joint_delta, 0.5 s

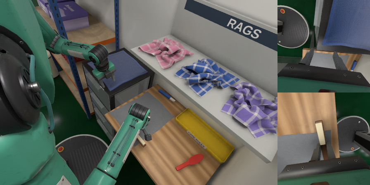R joints -1 20 -32 108 16 -96 -66, 391 -168 850, 0 0 -100, -98 -19 0, 19. L joints 13 33 -53 128 21 -104 -17, 365 143 967, 17 3 -98, 97 19 18, 62. Torso joints 856. Base. Camera 187 -430 1575, 38 54 -76, 87 -48 9

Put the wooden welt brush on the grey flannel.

R538473489461497494500493 L500500500500500500500500 B500500500
